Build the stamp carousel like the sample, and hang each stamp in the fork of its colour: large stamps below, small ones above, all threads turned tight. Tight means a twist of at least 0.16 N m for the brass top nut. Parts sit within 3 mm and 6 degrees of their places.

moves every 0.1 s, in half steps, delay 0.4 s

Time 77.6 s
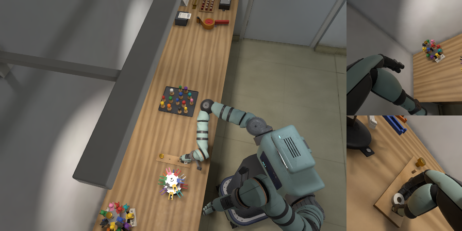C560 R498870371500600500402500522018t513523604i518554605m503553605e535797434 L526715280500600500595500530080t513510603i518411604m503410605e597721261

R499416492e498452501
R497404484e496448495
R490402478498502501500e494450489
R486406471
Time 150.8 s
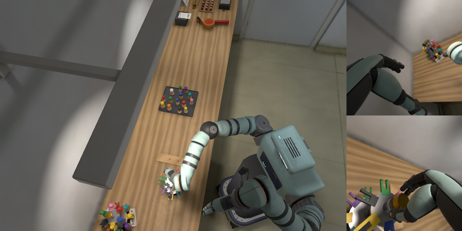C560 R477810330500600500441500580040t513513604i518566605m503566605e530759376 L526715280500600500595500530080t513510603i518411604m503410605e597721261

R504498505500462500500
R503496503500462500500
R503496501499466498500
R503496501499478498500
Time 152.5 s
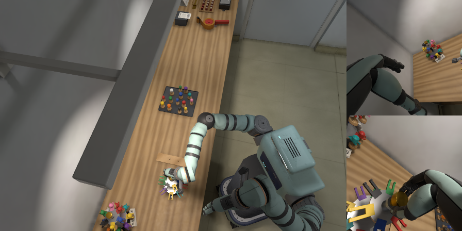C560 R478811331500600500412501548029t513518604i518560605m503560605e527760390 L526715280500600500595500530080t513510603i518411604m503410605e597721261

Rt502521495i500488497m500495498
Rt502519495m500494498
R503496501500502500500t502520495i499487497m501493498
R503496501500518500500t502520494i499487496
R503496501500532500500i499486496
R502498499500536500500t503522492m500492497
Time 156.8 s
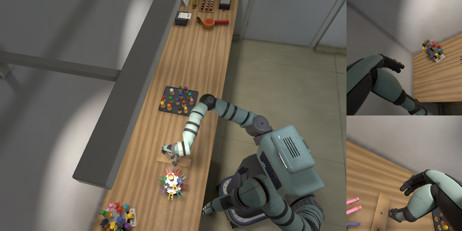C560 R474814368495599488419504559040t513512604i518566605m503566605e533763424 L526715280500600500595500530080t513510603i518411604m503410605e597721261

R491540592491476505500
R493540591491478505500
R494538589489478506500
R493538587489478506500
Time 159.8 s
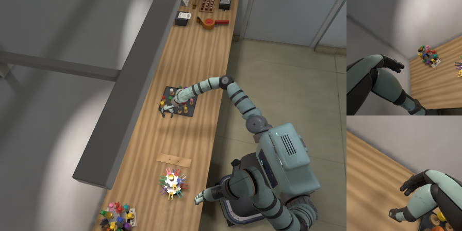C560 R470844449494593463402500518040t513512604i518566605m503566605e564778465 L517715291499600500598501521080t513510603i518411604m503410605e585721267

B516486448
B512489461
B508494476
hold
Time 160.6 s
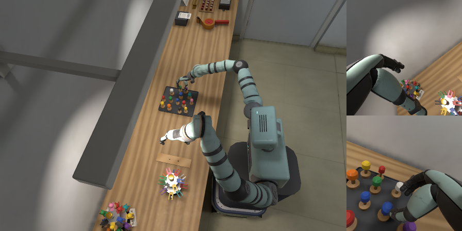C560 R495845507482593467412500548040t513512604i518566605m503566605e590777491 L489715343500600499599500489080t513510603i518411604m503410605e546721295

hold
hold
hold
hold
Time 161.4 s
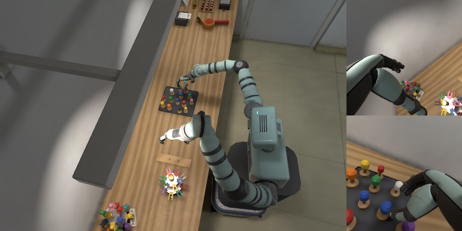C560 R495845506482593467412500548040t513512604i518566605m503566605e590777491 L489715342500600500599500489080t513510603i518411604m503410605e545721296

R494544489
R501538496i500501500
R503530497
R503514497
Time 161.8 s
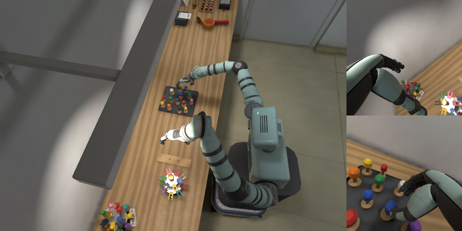C560 R493851503482593467412500548036t513515604i518563605m503564605e586781491 L489715342500600500599500489080t513510603i518411604m503410605e545721296

hold
hold
hold
hold
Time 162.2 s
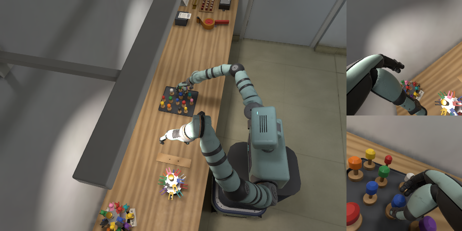C560 R492859503482593467412500548037t513515604i518564605m503564605e584785491 L489715342500600500599500489080t513510603i518411604m503410605e545721296

hold
R504494499
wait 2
R501496497
hold
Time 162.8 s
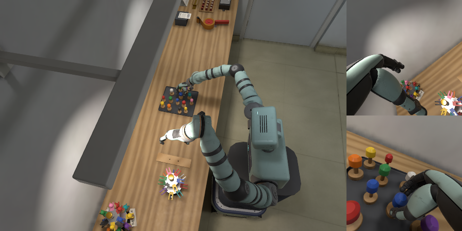C560 R492860503482593467412500548037t513515604i518564605m503564605e584785491 L489715342500600500599500489080t513510603i518411604m503410605e545721296

Rt500505500i500495500m500495500
R501496497501498502500
Ri500495500m500495500
Rt500504500i500495500m500495500
Rt500504500i500495500m500495500
Rt500504500i500494500m500495500
Rt500499500i500499500m500495500
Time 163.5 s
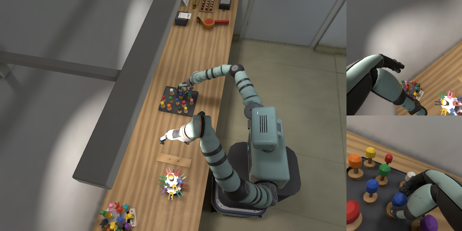C560 R492860503482593467412500548030t513518604i518561605m503561605e584785491 L489715342500600500599500489080t513510603i518411604m503410605e545721296

Rt500503499i500497499m500499499
Rt500508498i500495498m500499499
Rt501513497i500493498m500498499
R501482497
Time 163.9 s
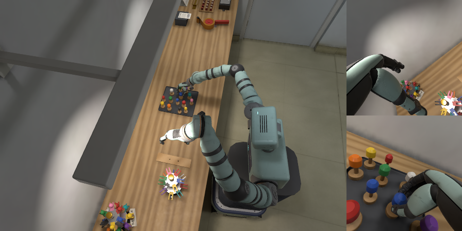C560 R492860503482593467412500548022t513521605i518556606m503556606e585785491 L489715342500600500599500489080t513510603i518411604m503410605e545721296

R503456497
R502430487i499493498m501496498
R500410468
R499410448500498500500
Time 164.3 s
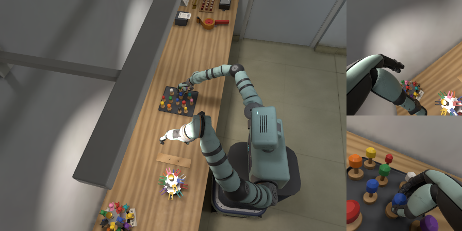C560 R492860503482593467412500548021t513521604i518555605m503555605e585785491 L489715342500600500599500489080t513510603i518411604m503410605e545721296

R496424427499496498500
R495442411499496498500
R494458401500496500500
R493470397498496501500
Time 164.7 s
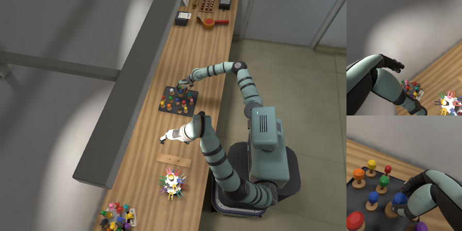C560 R492846500482593467412499548020t513522604i518555605m504555605e588778491 L489715342500600500599500489080t513510603i518411604m503410605e545721296

R493480393498496501500
R495488392498496501500e471500495
R495492392498496501500e464500493
R492496391500496500500
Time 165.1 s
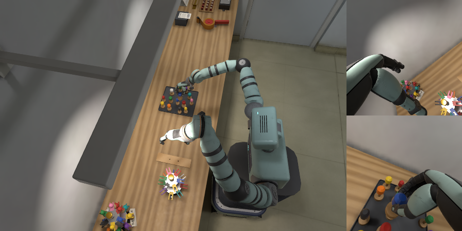C560 R491834482483593468411500545020t513522604i518555605m504555605e591772490 L489715342500600500599500489080t513510603i518411604m503410605e545721296

R493502393499496498500
R493504393497494499500
R495506392498494501500
R496506394500496500500
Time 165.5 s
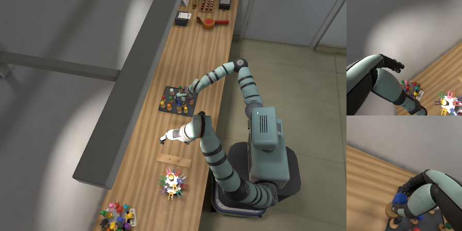C560 R490831459484593467410499543020t513522604i518555605m504555605e586772489 L489715342500600500599500489080t513510603i518411604m503410605e545721296

R494508394500496500500
R493512393500494500500
R495514392
R494512394498496501500e423520446
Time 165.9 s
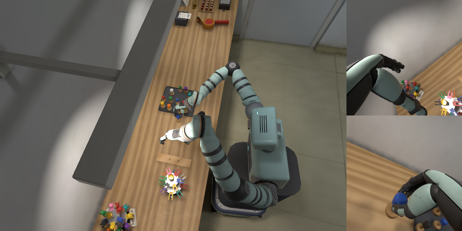C560 R488833432486593466408500539020t513522604i518555605m504555605e569776485 L489715342500600500599500489080t513510603i518411604m503410605e545721296

R494514394498496501500
R496516394500496500500
R496516396501496502500
R494516396501496502500
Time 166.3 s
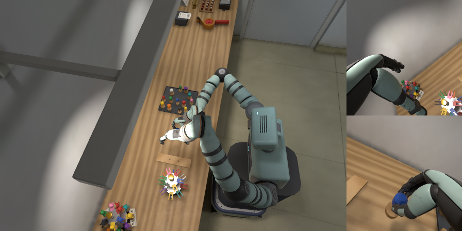C560 R486836412487593466407500536020t513522604i518555605m504555605e557781478 L489715342500600500599500489080t513510603i518411604m503410605e545721296

R494516396500496500500e445520417
R495518398500496500500e452518415
R496518402e458522415
R496514415498498501500e468522424
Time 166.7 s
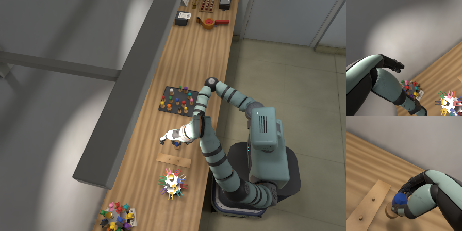C560 R485840389488593465406500533020t513522604i518555605m504555605e541786464 L489715342500600500599500489080t513510603i518411604m503410605e545721296

R496510434498496501500e479516439
R499504458e489510461
R502500482
hold
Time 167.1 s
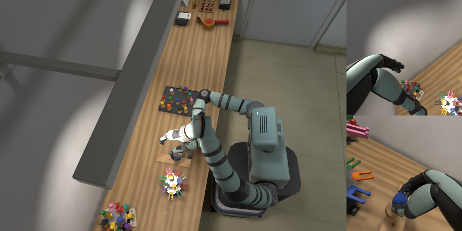C560 R483845366489593465405500531020t513522604i518555605m504555605e530790445 L489715342500600500599500489080t513510603i518411604m503410605e545721296

hold
hold
hold
Rt502511497m500497499
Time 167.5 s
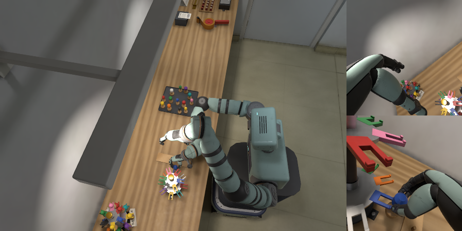C560 R482847356489593464404500530020t513522604i518555605m504555605e527792436 L489715341500600500599500489080t513510603i518411604m503410605e545721296

R501498504
hold
hold
hold
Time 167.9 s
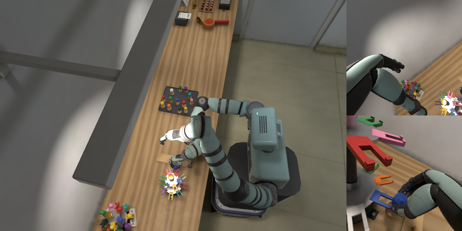C560 R482847356489593464404500529020t513522604i518555605m504555605e527792436 L489715342500600500599500489080t513510603i518411604m503410605e545721296

R503498495504502501500
R502498489509502501500
R500496481
R499496477
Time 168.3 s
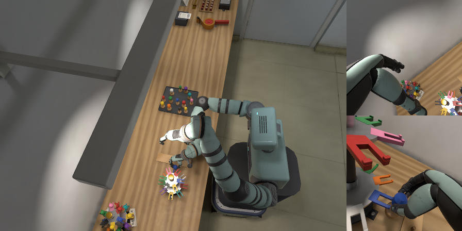C560 R482847356489593464404500529020t514522604i518555605m504555605e527792437 L489715342500600500599500489080t513510603i518411604m503410605e545721296

R499496477
R499498479
R499500484
R500504487
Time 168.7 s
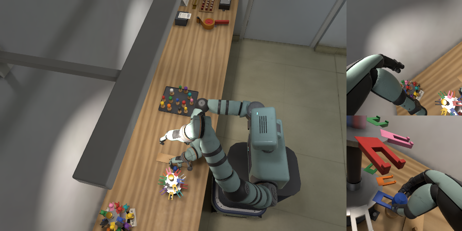C560 R482847353489594468405499530020t514522604i518555605m504555605e526792433 L489715341500600500599500489080t513510603i518411604m503410605e545721296

R502506493
R501504497
R502500499
hold
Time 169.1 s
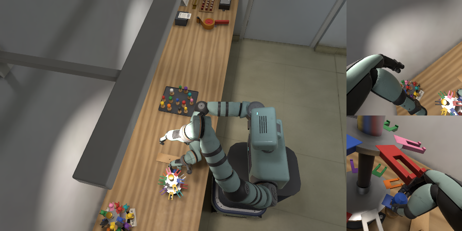C560 R481848349489594468405499530020t514522604i518555605m504555605e525793428 L489715342500600500599500489080t513510603i518411604m503410605e545721296

hold
Rt500505499i500496499m500498500
R503498501500502500500t500501500i500499500m500499500
Rt500499500i500501500m500501500
Rt500499500i500502500m500502500
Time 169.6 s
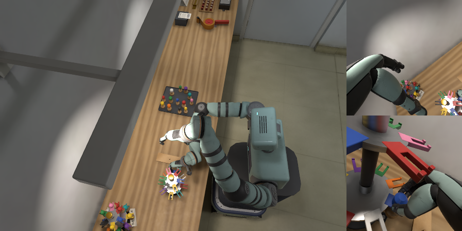C560 R481849348488594468405499530020t514522604i518555605m504555605e525794427 L489715342500600500599500489080t513510603i518411604m503410605e545721296

Rt500498500i500502500m500503500
Rt500497500i500503500m500503500
Rt500494500i500507500m500506500
R503494503t500496500m500506500
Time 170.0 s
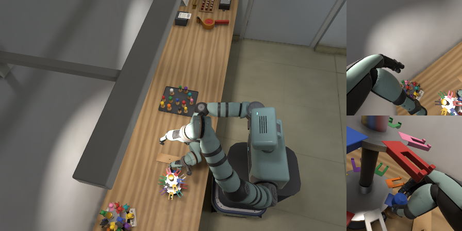C560 R481849348488594468405499531023t514520604i518556605m503556605e525794427 L489715341500600500599500489080t513510603i518411604m503410605e545721296

R506486517
R508476535t499499500
R506474561500504500500
R505476583500508500500
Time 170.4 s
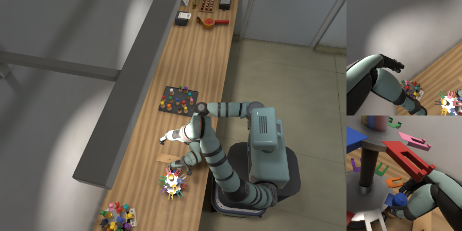C560 R481849348488594468405499531032t513516604i518561605m503561605e525794427 L489715341500600500599500489080t513510603i518411604m503410605e545721296

R501484597500512500500e524482576
R498492600500514500500e529484574
R496496601500516500500e533492571
R496498601500516500500e536494568
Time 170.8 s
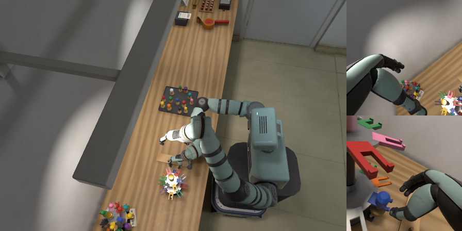C560 R482844361487594468406498534037t513515604i518564605m503564605e528790439 L489715341500600500599500489080t513510603i518411604m503410605e545721296

R496502601500516500500e539496565
R495500599500518500500e541494560
R495502599500518500500e541496554
R495502599500518500500e542494549
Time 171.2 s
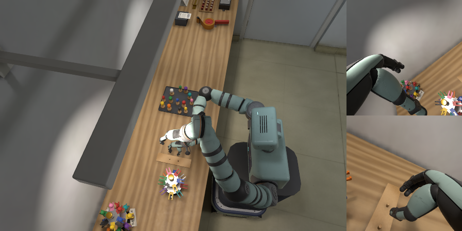C560 R481843381484594469410499543037t513515604i518564605m503564605e533788451 L489715342500600500599500489080t513510603i518411604m503410605e545721296

R494504599500520500500
R493502597500520500500
R494504599500520500500
R493504597500518500500
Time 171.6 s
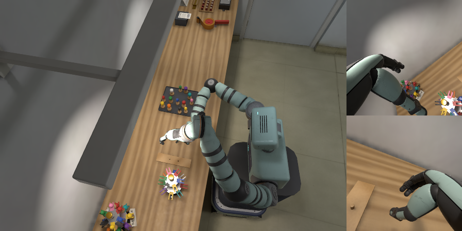C560 R479845406479593471417499556037t513515604i518564605m503564605e545786468 L489715342500600500599500489080t513510603i518411604m503410605e545721295

R493504597500518500500
R495504597501518502500e530492521
R495504597501518502500
R493502597498518501500
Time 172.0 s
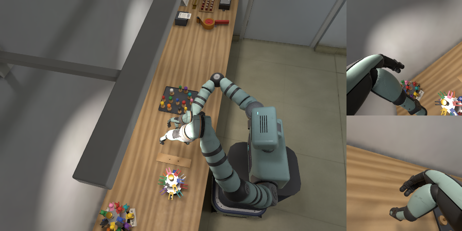C560 R477846425476593473425500566037t513515604i518564605m503564605e552786475 L489715342500600500599500489080t513510603i518411604m503410605e545721295

R493504597500518500500
R495504597500516500500
R494504593500514500500
R493502587501512502500
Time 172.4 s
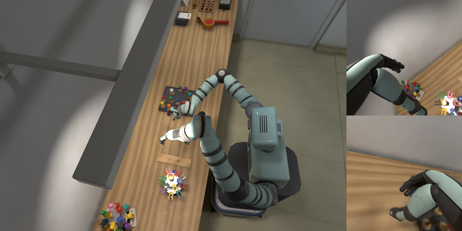C560 R475848448472593476435500576037t513515604i518564605m503564605e560784481 L489715342500600500599500489080t513510603i518411604m503410605e545721296

R497502571501510502500
R498500549501508502500e500498500
R498498526
hold
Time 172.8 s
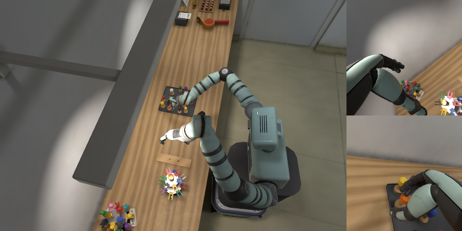C560 R473849472469593479445500583037t513515604i518564605m503564605e567784484 L489715342500600500599500489080t513510603i518411604m503410605e545721296

hold
hold
hold
hold
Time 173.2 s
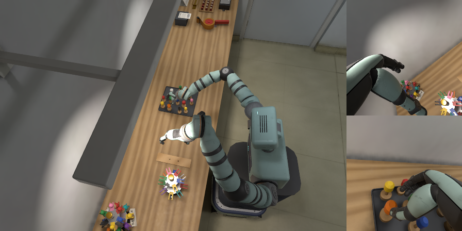C560 R472850479467592480448500585037t513515604i518564605m503564605e567784485 L489715342500600500599500489080t513510603i518411604m503410605e545721296

R503496497
R503496495
hold
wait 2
R496516493499500498500
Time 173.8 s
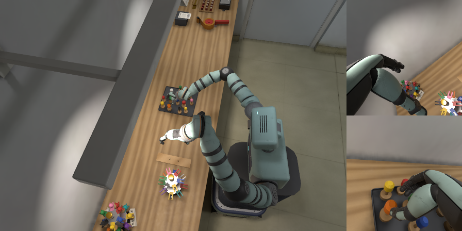C560 R472850479467593480448500585037t513515604i518564605m503564605e567784485 L489715342500600500599500489080t513510603i518411604m503410605e545721296

R490536489
R490542491502500499500
R496534495
R501518497
R503502497
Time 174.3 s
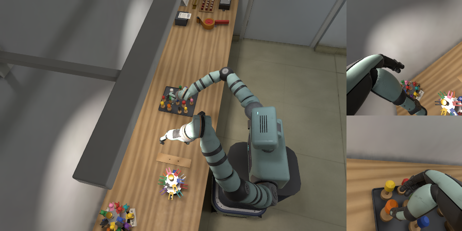C560 R472852478468593480448500585037t513515604i518564605m503564605e566785484 L489715342500600500599500489080t513510603i518411604m503410605e545721296

hold
hold
Rt500503500i500497500m500497500
Rt500505500i500495500m500495500
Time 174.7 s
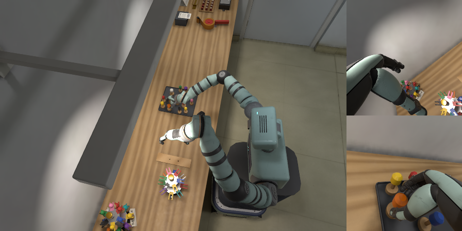C560 R470860477469593481448500585037t513515604i518564605m503564605e563790483 L488715342500600500599500489080t513510603i518411604m503410605e545721296

Rt500505500i500494500m500495500
Rt500505500i500494500m500495500
Rt500504500i500494500m500495500
Rt500504500i500494500m500495500
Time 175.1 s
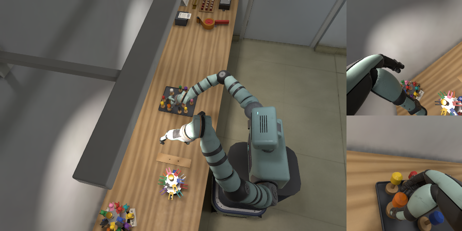C560 R470860477468593481448500585036t513515604i518564605m503564605e563790483 L489715342500600500599500489080t513510603i518411604m503410605e545721296

Rt500499500i500499500m500494500
Rt500504499i500497499m500499499
Rt501509498i499495498m500499499
R501492497500498500500m500500499
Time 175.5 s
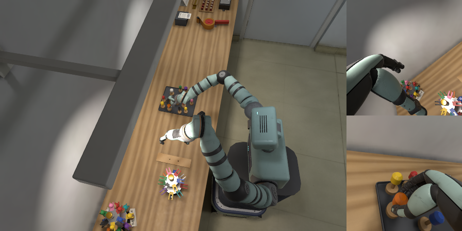C560 R470860477468593481448500585023t513521604i518557606m503557605e563790483 L489715342500600500599500489080t513510603i518411604m503410605e545721296

R502472493t501509498m500498499
R502454482500496500500i500495499m500497499
R500452449500486500500i500494499
R495460417500476500500
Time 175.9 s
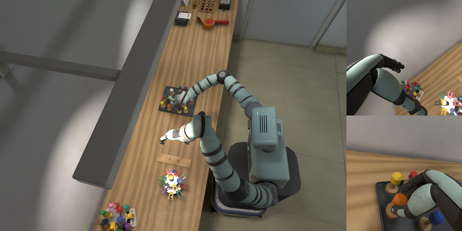C560 R470860477469593481448500585021t513521604i518554605m503556605e563790483 L489715342500600500599500489080t513510603i518411604m503410605e545721296

R494472401500470500500e479490488
R493480399500466500500t500509498
R493484399500466500500i500493498
R495488398500466500500t500510498m500496499
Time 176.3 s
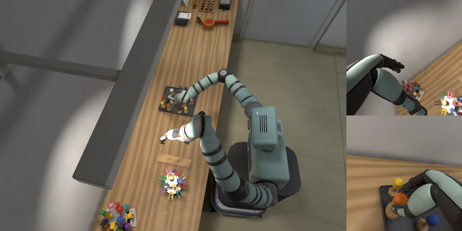C560 R470852470470593478441500581021t513522604i518555606m503556605e564786483 L489715342500600500599500489080t513510603i518411604m503410605e545721296

R496490400498464501500
R494490403498462501500t501511498i499493498
R495492405500464500500e463502472
R495494405500464500500t501511497
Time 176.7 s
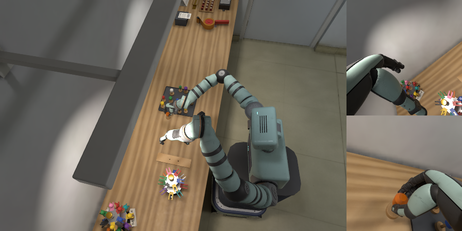C560 R468848447476593472423500564021t512522604i518554606m503556605e558786480 L489715342500600500599500489080t513510603i518411604m503410605e545721296

R493494405498464501500
R494494407498464501500
R494494409500464500500
R496496408500464500500
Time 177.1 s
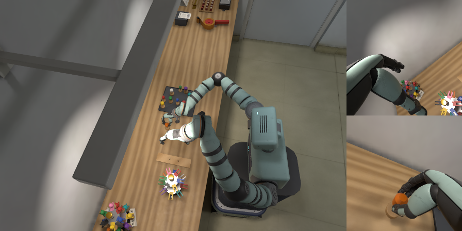C560 R467847426485593467408500540020t512522605i518554605m503556605e551786474 L489715342500600500599500489080t513510603i518411604m503410605e545721296

R495496405500464500500
R494496403500464500500e456504445
R494496403498466501500e459504442
R496496400498466501500
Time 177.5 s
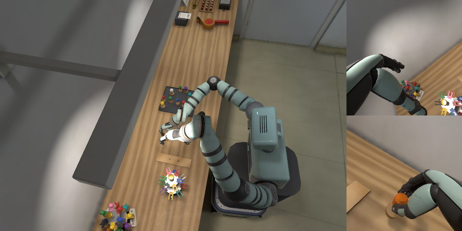C560 R466847408494593464401500517020t512522604i518554605m503556605e546788469 L489715342500600500599500489080t513510603i518411604m503410605e545721296

R494494396500466500500
R495496398500466500500
R496498400498468501500
R496498406499474503500
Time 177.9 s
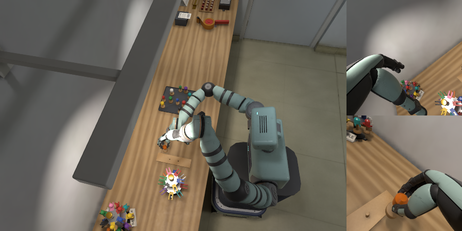C560 R465847387504593463401500489020t512522604i518554605m503556605e537789457 L489715342500600500599500489080t513510603i518411604m503410605e545721296

R498498425501480502500
R498496446501486502500
R501496472498492501500
R504496492
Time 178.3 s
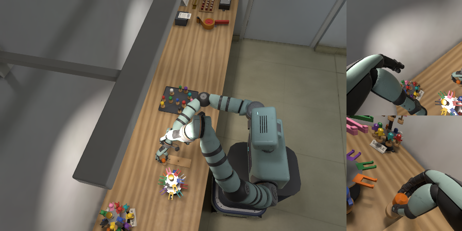C560 R463847364514593465407501464020t512522604i518554605m503556605e529793441 L489715342500600500599500489080t513510603i518411604m503410605e545721295

hold
hold
hold
hold
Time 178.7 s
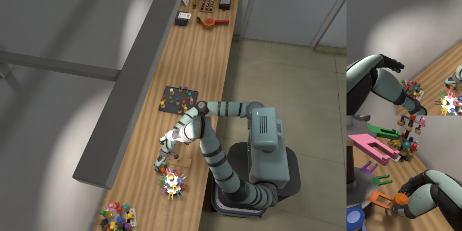C560 R463847352518593467411500454020t512522604i518554605m503556605e526796430 L489715341500600500599500489080t513510603i518411604m503410605e545721295

R503498501
R501498504
hold
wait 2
R511496494504500505500
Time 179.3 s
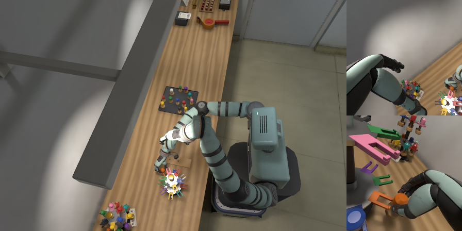C560 R463847352518593467411500454020t512522604i518554605m503556605e526796430 L489715341500600500599500489080t513510603i518411604m503410605e545721295

R517496488507500508500
R520494483504500507500
R519496481
R520496483500504500500e497488492
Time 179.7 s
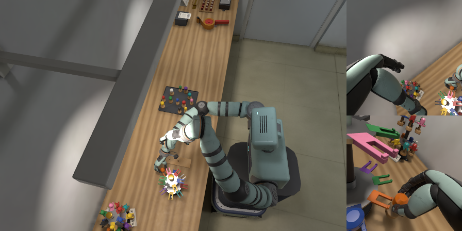C560 R463847352516593468411500454020t512522604i518554605m503556605e526795430 L489715342500600500599500489080t513510603i518411604m503410605e545721295

R520496485500508500500e496482495
R520496491500514500500
R522496497500522500500
R524496502500528500500
